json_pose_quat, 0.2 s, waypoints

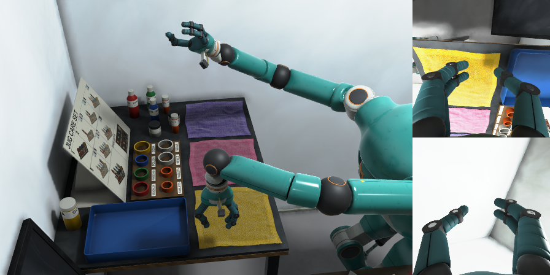R 716 -293 525, 69 40 60, -72 50 48, 46, tips 0 -32 145, 12 31 147, -12 31 147. L 674 103 104, 0 -1 -100, 100 -8 0, 45, tips 0 32 146, 12 -30 146, -12 -30 146. Base. Camera 828 978 1110, -12 -78 -61, -99 17 -3
{"right": {"position": [0.716, -0.293, 0.525], "rotation": [0.743, 0.027, 0.445, 0.500], "gripper": 0.046, "thumb": [0.000, -0.032, 0.145], "index": [0.012, 0.031, 0.147], "middle": [-0.012, 0.031, 0.147]}, "left": {"position": [0.674, 0.103, 0.104], "rotation": [0.003, 0.734, 0.679, -0.002], "gripper": 0.045, "thumb": [0.000, 0.032, 0.146], "index": [0.012, -0.030, 0.146], "middle": [-0.012, -0.030, 0.146]}, "base": [0.000, 0.000, 0.000]}

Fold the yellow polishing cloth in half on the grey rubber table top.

{"right": {"position": [0.720, -0.284, 0.498], "rotation": [0.718, -0.007, 0.512, 0.472], "index": [0.012, 0.031, 0.146], "middle": [-0.012, 0.031, 0.146]}, "left": {"gripper": 0.046, "index": [0.012, -0.031, 0.147], "middle": [-0.012, -0.031, 0.147]}}
